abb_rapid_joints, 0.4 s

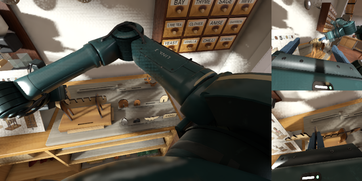R joints 97 7 -100 98 -128 105 117, 519 -35 229, 66 -39 -64, -51 -86 1, 5. L joints 37 31 -7 72 -55 86 -72, 539 213 279, 12 -99 10, -99 -12 1, 110. Torso joints 427. Base. Head -40 44. Camera 93 -53 539, 56 -46 -69, -64 -77 0
T_ROB_R: MoveAbsJ [96.6,7.2,-100.3,97.6,-128.2,105.4,117.3], vmax, fine, tool0;
T_ROB_R: g_MoveTo 4.7;
T_ROB_L: MoveAbsJ [36.9,31.4,-6.8,72.0,-54.6,85.5,-72.0], vmax, fine, tool0;
T_ROB_L: g_MoveTo 110.0;
Set_torso [426.6];
Set_base [0.0,0.0,0.0];
Set_head [-39.7,43.6];

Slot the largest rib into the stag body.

T_ROB_R: MoveAbsJ [98.0,6.3,-104.6,97.4,-126.4,102.1,120.2], vmax, fine, tool0;
T_ROB_R: g_MoveTo 0.4;
T_ROB_L: MoveAbsJ [36.9,31.4,-6.8,72.0,-54.6,85.5,-72.1], vmax, fine, tool0;
Set_base [-0.1,0.0,0.0];
